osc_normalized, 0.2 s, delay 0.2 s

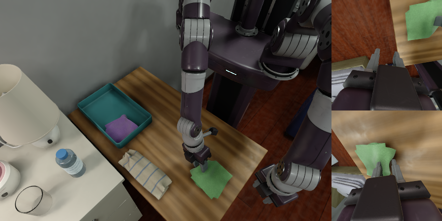R 407 164 33, 0 34 -94, -6 -94 -33, 29. L 386 373 141, -9 -1 -100, -42 -91 5, 40. Base. Camera 706 275 790, -43 -42 -80, -68 73 -2

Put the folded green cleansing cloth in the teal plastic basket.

[-0.001, 0.006, -0.003, 0.000, 0.000, 0.000, 0.38, 0.000, 0.000, 0.000, 0.000, 0.000, 0.000, 0.15, 0.000, 0.000, 0.000]
